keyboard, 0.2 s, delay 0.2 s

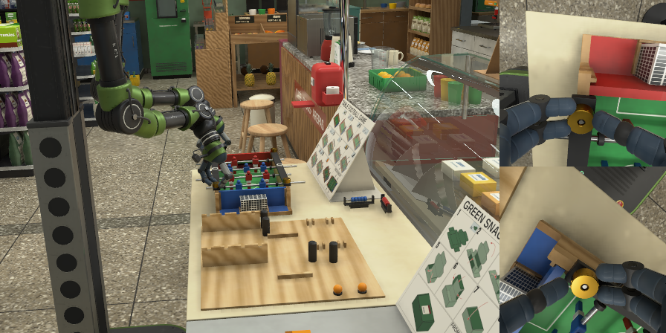R -133 671 1888, 0 100 1, -72 -1 70, 25, tips 0 -22 130, 12 20 130, -12 20 131. L -162 671 2252, 0 100 0, 100 0 8, 16, tips 0 17 129, 12 -15 130, -12 -17 130. Base. Camera 1559, -1 31 95, 100 4 0

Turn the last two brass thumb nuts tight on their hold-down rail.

L> w3 q22 x15 middle 0 1 0
